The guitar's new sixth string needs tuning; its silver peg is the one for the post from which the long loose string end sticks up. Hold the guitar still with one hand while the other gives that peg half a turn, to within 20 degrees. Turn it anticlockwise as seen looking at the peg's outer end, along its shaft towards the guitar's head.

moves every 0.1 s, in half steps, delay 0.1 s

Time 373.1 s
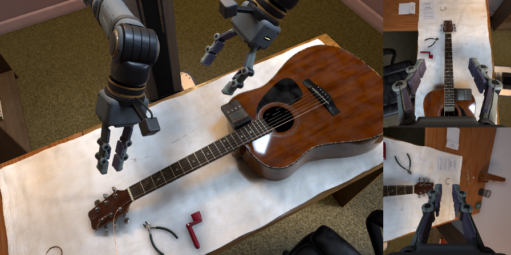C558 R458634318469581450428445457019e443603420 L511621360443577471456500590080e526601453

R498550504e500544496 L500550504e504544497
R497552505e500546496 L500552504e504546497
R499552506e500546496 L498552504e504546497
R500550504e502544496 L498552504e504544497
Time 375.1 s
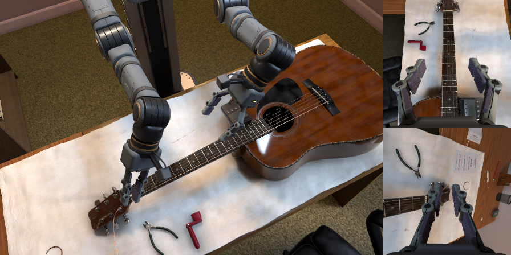C558 R458680318469581450428445457019e443649420 L511667360443577471456500590080e526647453

R498554504e499548497 L500554504e504550497
R498554504e499548497 L500554504e503550499
R498554504e499548497 L500554504e503548499
R500552504e501546498 L498552504e503546499
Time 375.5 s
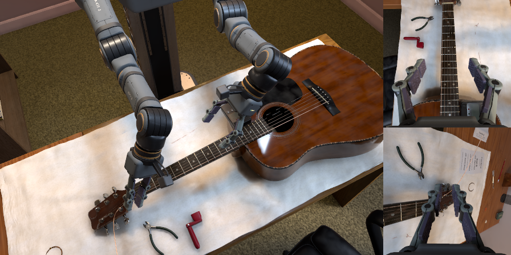C558 R458691318469581450428445457019e443661420 L511678360443577471456500590080e526659453

R500548504e501546498 L498550504e504544497
R500548504e501546498 L498548504e504546497
R498544504e500546496 L500546504e504546497
R498540504e500542496 L500540504e504542497
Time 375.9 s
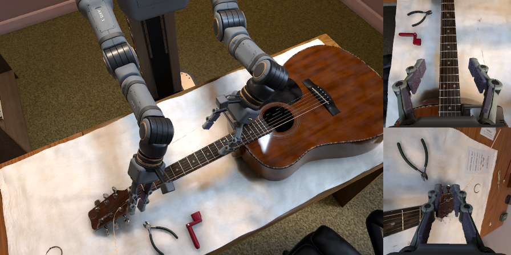C558 R458699318469581450428445457019e443670420 L511687360443577471456500590080e526668453

R498530504e500532496 L500532504e504532497
R500522504e502520496 L500522504e504520497
Re501508498 L500512504
hold
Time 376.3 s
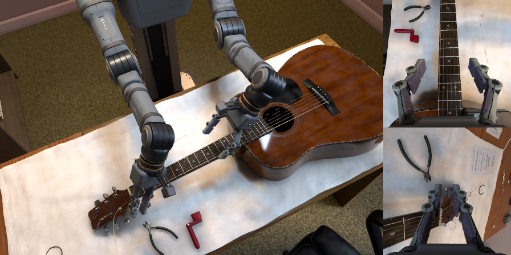C558 R458705318469581450428445457019e443675419 L511692361443577471456500590080e526673453

hold
hold
R491506504 L496512503
R483516502 L492526503
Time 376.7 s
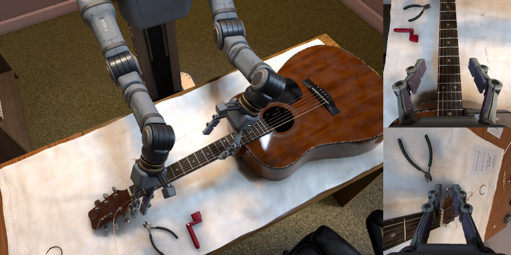C558 R458705318469581450428445457019e443675419 L511692361443577471456500590080e526674453

R470528500 L486548502501500503500
R465536498 L483560502
R467538499 L484560501
R474532498 L488550501
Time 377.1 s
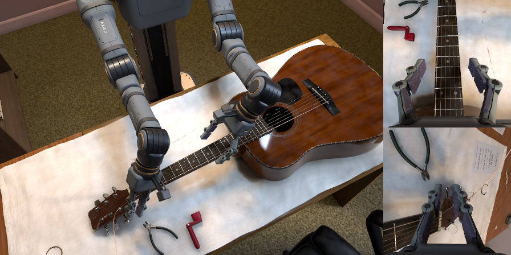C558 R454710317469581450428445457019e441679420 L509700360442576472456499590080e525676454

R486520502 L493530501
hold
hold
L501498503500500500462
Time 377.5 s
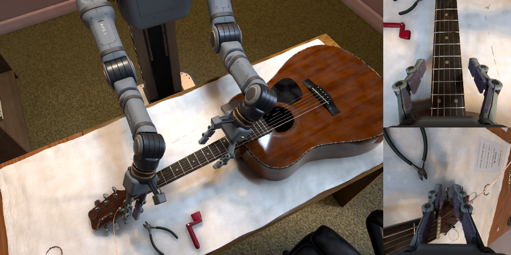C558 R451714317469581450428445457019e439681420 L508706360442576472456499590080e524679454

hold
hold
L500498504
hold
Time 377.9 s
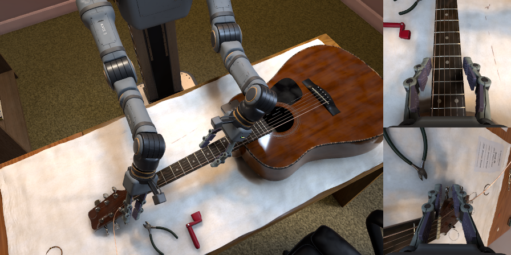C558 R451714317469581450428445457019e439681420 L508705360442576472456499590053e524678454

hold
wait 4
R501496503
hold
hold
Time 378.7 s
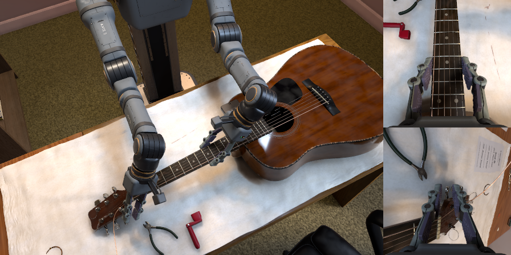C558 R451714317469581450428445457019e439681420 L508705360442576472456499590051e524679454

R500496504
hold
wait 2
R496502503
R494508499 L500500504
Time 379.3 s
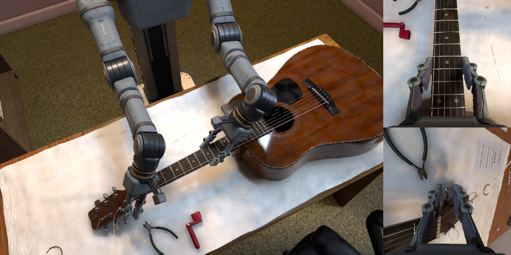C558 R452713317469581450428445457019e439681420 L508705360442576472456499590051e524679454

R488510498
R486508497
R486502497
R488496498
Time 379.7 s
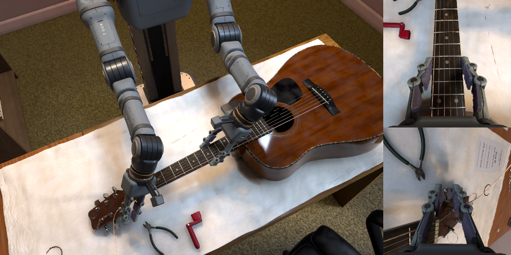C558 R449715316469581450428445457019e438681420 L508705360442576472456499590051e524679454

R488492496
R488490498
R484490496
R480492494
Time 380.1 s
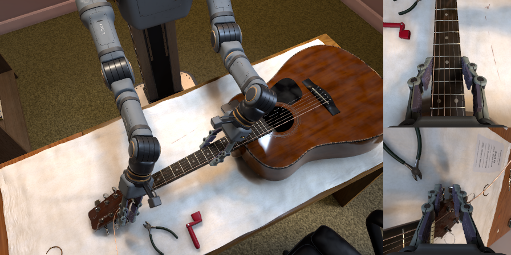C558 R448715315469581450428446456020e437681419 L508706360442576472456499590051e524679454

hold
hold
hold
hold
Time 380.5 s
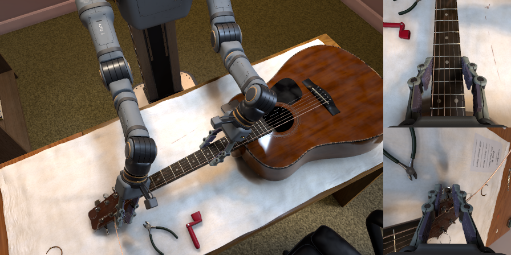C558 R446714314469581450428446457020e436680419 L508706360442576472456499590051e524679454

hold
R504496505
R511498508
R524504515
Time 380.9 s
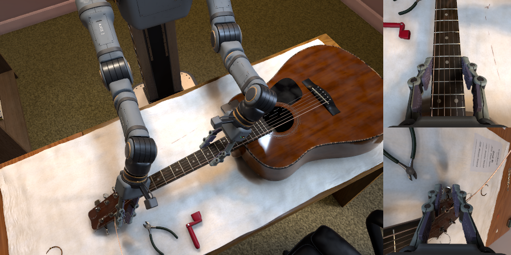C558 R447714314469581450428445457019e436680419 L508705360442576472456499590051e524679454

R531512518
R523516516
R512516511
R501512503
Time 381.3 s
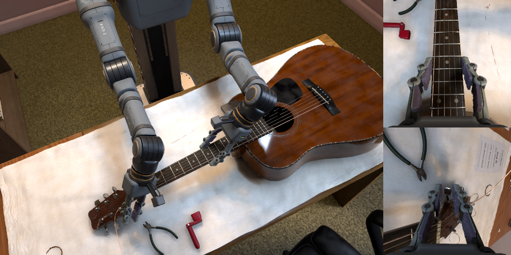C558 R451717316469581450428445457019e438682420 L508706360442576472456499590051e524679454

R496508498
R495508497
R495510497
R495512497
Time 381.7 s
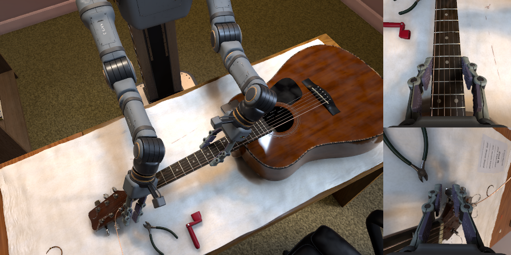C558 R450718316468580450428445457020e438681420 L508706360442577472456499590051e524678454

R496512495
R496506495497500505500
R493498496494500511500
R494494499494500511500
